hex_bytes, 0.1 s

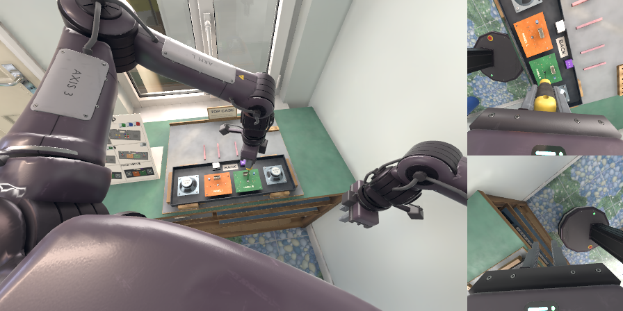R 342 556 164, 0 100 1, -37 0 -93, 25. L 56 526 342, 0 100 0, 28 0 96, 31. Base. Head 22 55. Camera 732, 0 82 57, 100 0 0

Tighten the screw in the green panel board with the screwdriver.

800800800800800800C5F8037FE80C803801569FED800800800800800
